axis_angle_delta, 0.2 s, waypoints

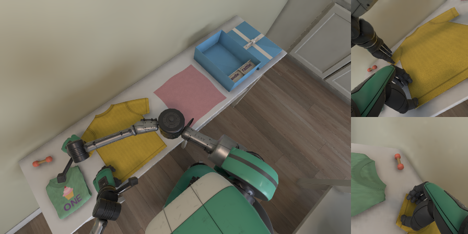R 694 97 19, 0 -1 -100, 97 24 0, 40, tips 15 19 124, 21 74 125, 4 74 125, -12 75 122, -27 77 109. L 492 88 19, 0 -1 -100, -96 27 -1, 40, tips 15 -19 124, 21 -74 125, 4 -75 125, -12 -75 122, -28 -77 109. Base. Camera 286 -67 759, 19 -28 -94, -82 -57 1

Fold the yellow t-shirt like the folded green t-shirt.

right position: 0.0 0.0 -0.4; gripper: 4.0; thumb: 0.0 0.0 0.0; index: 0.0 -0.1 0.0; middle: 0.0 0.1 0.0; ring: 0.0 0.0 0.0; little: 0.0 0.0 0.0
left position: 0.0 0.0 -0.4; gripper: 4.0; thumb: 0.0 0.0 0.0; index: 0.0 0.0 0.0; middle: 0.0 0.0 0.0; ring: 0.0 0.0 0.0; little: 0.0 0.0 0.0
base: 0.0 0.0 0.0
